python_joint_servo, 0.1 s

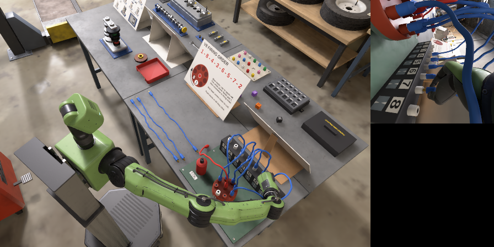R joints -28 99 51 60 33, 483 -648 977, 68 -23 -69, 42 90 12, 2, tips 13 36 123, 16 61 125, 7 45 63, -10 43 56. Torso joints 599. Base. Camera -151 -642 2113, 46 36 -81, 61 -79 0
arm.servo_j([-0.483, 1.732, 0.891, 1.054, 0.579])
arm.gripper.move(0.002)
arm.move_thumb(0.013, 0.036, 0.123)
arm.move_index(0.016, 0.061, 0.125)
arm.move_middle(0.007, 0.045, 0.063)
arm.move_ring(-0.010, 0.043, 0.056)
torso.move(0.599)
base.move(0.000, 0.000, 0.000)

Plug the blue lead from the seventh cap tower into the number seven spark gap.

arm.servo_j([-0.484, 1.730, 0.888, 1.057, 0.577])
arm.gripper.move(0.000)
arm.move_thumb(0.018, 0.072, 0.104)
arm.move_index(0.024, 0.023, 0.102)
arm.move_middle(0.007, 0.044, 0.063)
